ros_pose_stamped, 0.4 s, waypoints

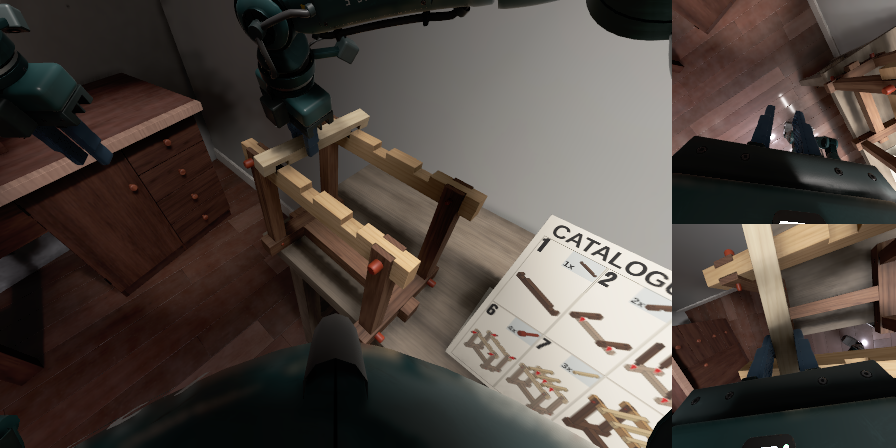R 530 52 1095, 33 -5 -94, -72 -66 -21, 28. L 445 350 1127, 26 0 -97, 0 -100 0, 26. Base. Head 0 48. Camera 108 0 1353, 67 0 -74, 0 -100 0
right_pose: {position: {x: 0.5298, y: 0.0523, z: 1.0947}, orientation: {x: -0.897, y: 0.409, z: -0.161, w: 0.045}}
right_gripper: {position: 0.0275}
left_pose: {position: {x: 0.4448, y: 0.3497, z: 1.1270}, orientation: {x: 0.991, y: -0.001, z: 0.132, w: 0.002}}
left_gripper: {position: 0.0263}
base: {forward: 0.0000, left: 0.0000, turn_left: 0.000}
head: {pan: -0.001, tilt: 0.837}

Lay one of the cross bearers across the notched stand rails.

right_pose: {position: {x: 0.5289, y: 0.0556, z: 1.0913}, orientation: {x: -0.903, y: 0.406, z: -0.142, w: -0.004}}
right_gripper: {position: 0.0001}
left_pose: {position: {x: 0.4448, y: 0.3496, z: 1.1271}, orientation: {x: 0.991, y: -0.001, z: 0.132, w: 0.002}}
left_gripper: {position: 0.0269}
base: {forward: 0.0001, left: 0.0002, turn_left: 0.000}
head: {pan: -0.003, tilt: 0.835}
